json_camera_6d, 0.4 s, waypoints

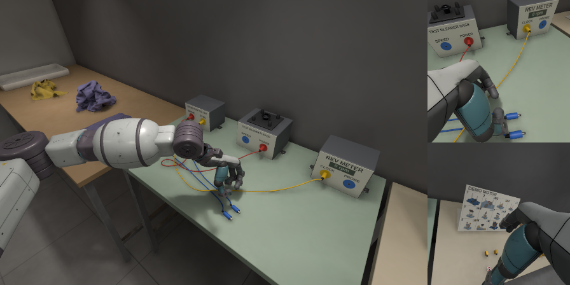R 457 101 214, 1 80 60, 96 -18 22, 119, tips 21 -14 152, 30 130 154, 6 130 155. L 64 167 729, 21 95 23, -63 31 -71, 11, tips 24 -36 133, 26 -80 135, 9 -54 93. Base. Camera 1485, -1 -80 -60
{"right": {"position": [0.457, 0.101, 0.214], "rotation": [-0.279, -0.573, 0.770, 0.960, -0.177, 0.217], "gripper": 0.119, "thumb": [0.021, -0.014, 0.152], "index": [0.030, 0.130, 0.154], "middle": [0.006, 0.130, 0.155]}, "left": {"position": [0.064, 0.167, 0.729], "rotation": [0.749, -0.004, -0.662, -0.628, 0.311, -0.713], "gripper": 0.011, "thumb": [0.024, -0.036, 0.133], "index": [0.026, -0.080, 0.135], "middle": [0.009, -0.054, 0.093]}, "base": [0.000, 0.000, 0.000]}

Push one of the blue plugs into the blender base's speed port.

{"right": {"position": [0.457, 0.102, 0.214], "rotation": [-0.293, -0.567, 0.770, 0.956, -0.184, 0.229], "gripper": 0.119, "thumb": [0.021, -0.014, 0.152], "index": [0.030, 0.130, 0.154], "middle": [0.006, 0.130, 0.155]}, "left": {"position": [0.044, 0.190, 0.738], "rotation": [0.668, 0.053, -0.742, -0.726, 0.265, -0.635], "gripper": 0.012, "thumb": [0.024, -0.036, 0.133], "index": [0.026, -0.080, 0.135], "middle": [0.009, -0.054, 0.091]}, "base": [0.000, 0.000, 0.000]}
